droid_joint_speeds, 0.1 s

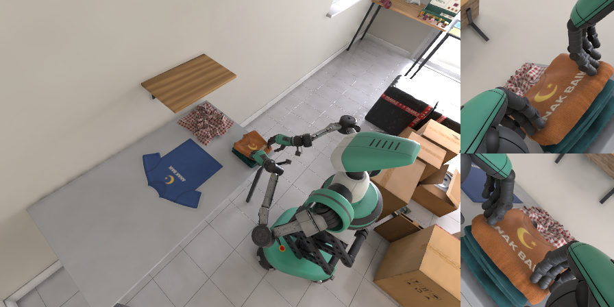R joints 83 54 -80 132 29 -64 66, 507 -58 87, 29 11 -95, 89 34 31, 30, tips 15 24 124, 21 69 125, 4 69 125, -13 70 122, -28 72 109. L joints 51 50 -46 132 30 -66 43, 517 81 91, 30 -13 -95, -87 38 -32, 30, tips 15 -25 124, 21 -70 125, 4 -69 125, -12 -70 122, -28 -72 109. Torso joints 163. Base. Camera 196 866 1225, 33 -50 -80, -73 -67 11

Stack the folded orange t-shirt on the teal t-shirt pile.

[0.13, 0.17, 0.07, 0.09, 0.59, 0.03, -0.37, 0.67, 0.000, 0.000, 0.000, 0.000, 0.000, 0.000, 0.000, 0.000, 0.000, 0.000, 0.000, 0.000, 0.000, 0.000, 0.000, 0.08, 0.10, 0.09, 0.14, 0.36, -0.30, -0.03, 0.68, 0.000, 0.000, 0.000, 0.000, 0.000, 0.000, 0.000, 0.000, 0.000, 0.000, 0.000, 0.000, 0.000, 0.000, 0.000, 0.000, 0.000, 0.000, 0.00]
